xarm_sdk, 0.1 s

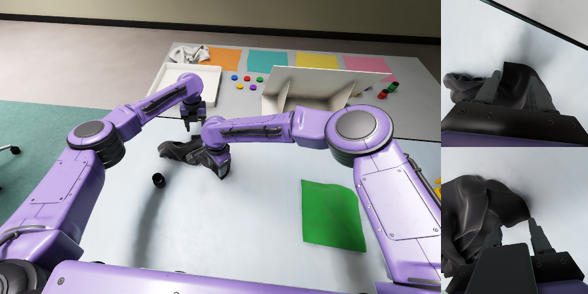R 483 56 45, 0 -1 -100, -72 -69 0, 52. L 650 163 69, 0 0 -100, 16 -99 0, 54. Base. Head 6 54. Camera 122 8 684, 58 6 -81, 10 -100 0
right.set_servo_cartesian([482.9, 56.4, 45.4, 180.0, -0.4, -46.2])
right.set_gripper_position(472)
left.set_servo_cartesian([650.2, 162.8, 69.0, -179.9, -0.1, 9.5])
left.set_gripper_position(484)
base.move(0.0, 0.0, 0.0)
head.move(5.7, 54.4)

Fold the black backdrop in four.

right.set_servo_cartesian([483.9, 57.5, 38.2, 180.2, -0.1, -46.3])
left.set_servo_cartesian([658.1, 155.6, 53.8, -179.9, 0.0, 11.5])
base.move(0.1, 0.0, 0.0)
